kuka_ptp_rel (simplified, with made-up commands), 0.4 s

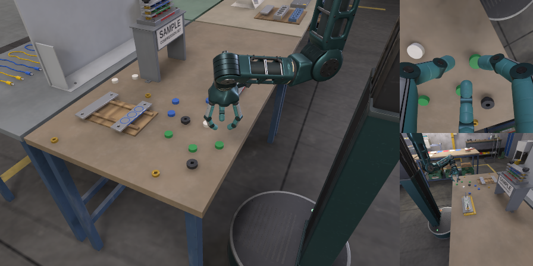R joints -41 -7 108 -42 -108 -86, 305 100 880, 0 -2 -100, -44 90 -1, 36, tips 0 -26 153, 23 13 153, -23 13 153. Torso joints 804. Base. Camera 45 763 1442, 35 -68 -65, -90 -45 -2

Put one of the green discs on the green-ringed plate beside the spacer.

PTP_REL {A1 -3.60, A2 1.27, A3 -5.91, A4 1.35, A5 2.57, A6 4.93}
GRIP(36.1)
